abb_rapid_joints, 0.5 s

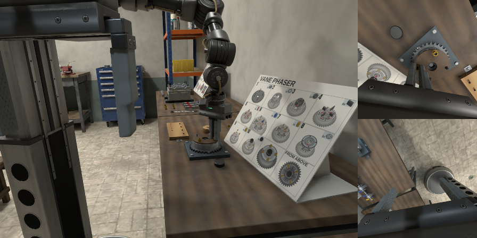R joints 121 73 -133 130 -75 -1 -131, 349 -451 296, 0 0 -100, -100 -9 0, 110. L joints 78 13 -126 89 -52 -11 -141, 468 143 68, 0 0 -100, -80 60 0, 9. Torso joints 888. Base. Camera 493 -627 352, -19 94 -27, 98 19 -3
T_ROB_R: MoveAbsJ [121.1,72.9,-132.6,130.0,-74.8,-1.1,-131.4], vmax, fine, tool0;
T_ROB_R: g_MoveTo 110.0;
T_ROB_L: MoveAbsJ [78.4,13.0,-125.7,88.9,-51.5,-10.7,-141.2], vmax, fine, tool0;
T_ROB_L: g_MoveTo 9.0;
Set_torso [887.7];
Set_base [0.0,0.0,0.0];

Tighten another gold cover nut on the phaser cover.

T_ROB_R: MoveAbsJ [121.1,72.8,-132.6,130.1,-74.8,-1.1,-131.2], vmax, fine, tool0;
T_ROB_L: MoveAbsJ [81.4,10.8,-132.1,89.8,-46.2,-8.5,-170.5], vmax, fine, tool0;
T_ROB_L: g_MoveTo 24.0;
Set_base [-0.1,0.0,0.0];
